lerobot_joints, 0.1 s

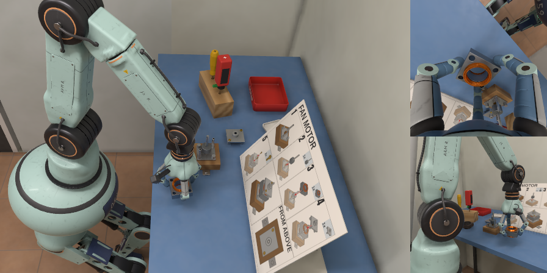R joints 9 -6 137 3 39 -122, 270 -46 66, 0 0 -100, -34 94 0, 62, tips 0 -38 146, 36 18 146, -35 17 146. Torso joints 198. Base. Camera 356 -683 998, -3 67 -74, 99 12 7
{"j1.pos": 9.4, "j2.pos": -6.1, "j3.pos": 137.0, "j4.pos": 2.8, "j5.pos": 39.0, "j6.pos": -121.6, "grip.pos": 43, "thumb_x.pos": 0.0, "thumb_y.pos": -38.2, "thumb_z.pos": 145.5, "index_x.pos": 35.8, "index_y.pos": 17.7, "index_z.pos": 146.4, "middle_x.pos": -34.5, "middle_y.pos": 17.1, "middle_z.pos": 146.3, "t1.pos": 198.2, "forward.pos": 0.0, "left.pos": 0.0, "turn_left.pos": 0.0}

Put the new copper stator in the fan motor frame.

{"j1.pos": 4.3, "j2.pos": -9.4, "j3.pos": 133.5, "j4.pos": 1.2, "j5.pos": 45.7, "j6.pos": -113.2, "grip.pos": 33, "thumb_x.pos": 0.0, "thumb_y.pos": -28.1, "thumb_z.pos": 142.9, "index_x.pos": 14.4, "index_y.pos": 8.6, "index_z.pos": 139.9, "middle_x.pos": -13.3, "middle_y.pos": 8.4, "middle_z.pos": 139.8, "t1.pos": 198.3, "forward.pos": 0.0, "left.pos": 0.0, "turn_left.pos": 0.0}
